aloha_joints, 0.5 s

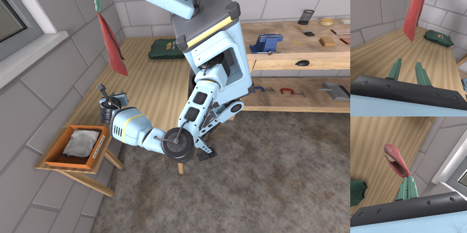R joints 153 31 -89 79 -81 100 -70, 563 -189 1286, 42 0 -91, 79 50 37, 1. L joints 86 60 -65 103 -45 47 -66, 516 156 1000, 13 -93 -35, -99 -14 -1, 37. Torso joints 415. Base. Camera 234 745 1481, 1 -64 -77, -99 9 -8
[1.510, 1.040, -1.131, 1.800, -0.788, 0.822, -1.154, 0.33, 2.673, 0.540, -1.545, 1.383, -1.409, 1.740, -1.230, 0.01, 0.415, 0.000, 0.000, 0.000]

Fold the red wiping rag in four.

[1.507, 1.044, -1.129, 1.803, -0.786, 0.820, -1.157, 0.33, 2.675, 0.535, -1.546, 1.381, -1.409, 1.743, -1.227, 0.00, 0.415, 0.015, -0.042, -0.169]
